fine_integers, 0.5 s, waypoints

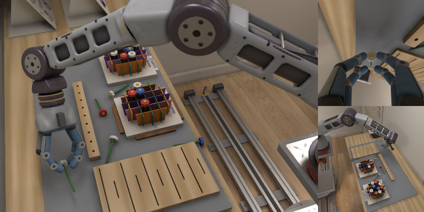R 921 -224 84, 5 54 -84, -94 -25 -22, 20, tips 19 -16 147, 18 20 147, -18 15 146, -18 -15 146. Base. Camera 862 333 777, -23 -68 -70, -95 32 0
92121,-22413,8368,-21289,15358,3902,1994,1874,-1583,14656,1842,2011,14713,-1842,1500,14571,-1842,-1506,14575,0,0,0

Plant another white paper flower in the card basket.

81163,-27769,12443,-24408,8994,-2610,514,1875,-1408,14605,1842,1755,14562,-1842,1512,14554,-1842,-1517,14557,8,-6,-2
